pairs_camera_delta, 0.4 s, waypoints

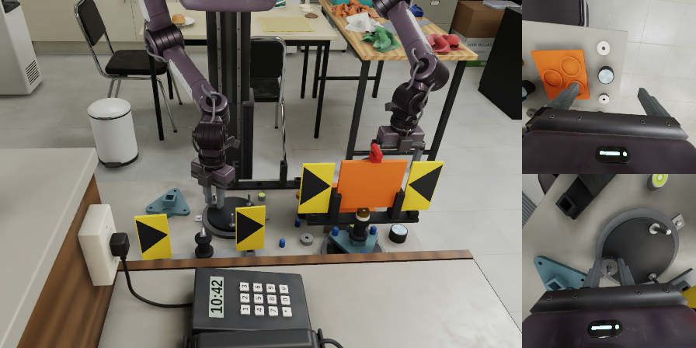R -127 73 1134, -3 81 58, 85 32 -41, 29. L 368 -20 1164, -3 81 58, 100 -2 7, 110. Base. Camera 764, 3 -81 -58

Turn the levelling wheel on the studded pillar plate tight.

R: position x=+0 y=+1 z=+0 rotation rx=+0.1 ry=-0.4 rz=-0.3 grip=+17 | L: position x=+0 y=+0 z=+0 | base forward=+0 left=+0 turn_left=+0.0
